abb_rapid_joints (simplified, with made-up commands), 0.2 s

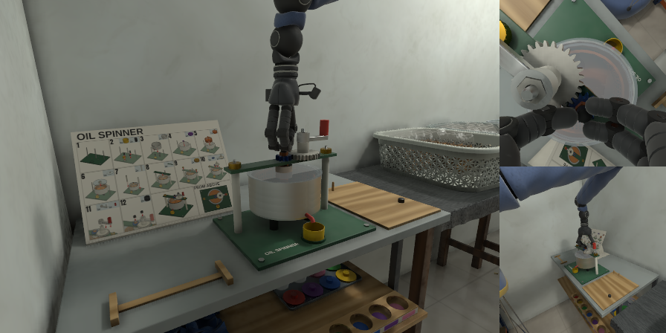R joints 108 27 -118 103 -64 12 56, 767 -96 204, 0 6 -100, -31 95 5, 7, tips 0 -17 159, 15 12 160, -15 11 160. Torso joints 750. Base. Camera 348 505 353, 65 -72 -25, -75 -66 -4
MoveAbsJ [107.8,27.5,-118.1,102.6,-64.4,11.8,56.1], v10, fine, tool0;
g_MoveTo 6.6;
Set_thumb [0.0,-17.4,158.6];
Set_index [15.2,12.2,159.9];
Set_middle [-15.2,11.1,160.1];
Set_torso [749.7];
Set_base [0.0,0.0,0.0];

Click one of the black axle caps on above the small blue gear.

MoveAbsJ [107.9,27.5,-118.1,102.6,-64.5,12.0,56.1], v10, fine, tool0;
g_MoveTo 12.5;
Set_thumb [0.0,-20.4,158.6];
Set_index [15.2,16.2,159.9];
Set_middle [-15.2,16.1,160.1];
